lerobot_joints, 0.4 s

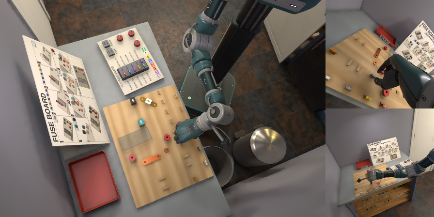R joints 29 9 -33 81 -17 -92 75, 606 -127 61, 4 -5 -100, 67 -74 6, 6, tips 15 32 124, 16 62 125, 6 44 74, -10 40 66, -21 39 59. Torso joints 872. Base. Camera 839 -220 1045, -32 -3 -95, -33 94 8
{"j1.pos": 29.4, "j2.pos": 8.9, "j3.pos": -33.4, "j4.pos": 80.9, "j5.pos": -17.1, "j6.pos": -92.3, "j7.pos": 74.6, "grip.pos": 6, "thumb_x.pos": 14.7, "thumb_y.pos": 31.9, "thumb_z.pos": 124.4, "index_x.pos": 15.5, "index_y.pos": 61.9, "index_z.pos": 125.5, "middle_x.pos": 6.4, "middle_y.pos": 43.7, "middle_z.pos": 74.2, "ring_x.pos": -9.9, "ring_y.pos": 39.7, "ring_z.pos": 66.0, "little_x.pos": -21.1, "little_y.pos": 38.7, "little_z.pos": 59.2, "t1.pos": 871.9, "forward.pos": 0.0, "left.pos": 0.0, "turn_left.pos": 0.0}

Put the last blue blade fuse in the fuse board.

{"j1.pos": 28.7, "j2.pos": 8.6, "j3.pos": -33.5, "j4.pos": 79.5, "j5.pos": -17.6, "j6.pos": -90.3, "j7.pos": 75.6, "grip.pos": 6, "thumb_x.pos": 14.7, "thumb_y.pos": 31.8, "thumb_z.pos": 124.4, "index_x.pos": 15.4, "index_y.pos": 61.8, "index_z.pos": 125.5, "middle_x.pos": 6.2, "middle_y.pos": 43.2, "middle_z.pos": 73.5, "ring_x.pos": -9.9, "ring_y.pos": 39.6, "ring_z.pos": 65.8, "little_x.pos": -20.8, "little_y.pos": 38.7, "little_z.pos": 59.2, "t1.pos": 871.9, "forward.pos": -0.2, "left.pos": -0.1, "turn_left.pos": 0.0}
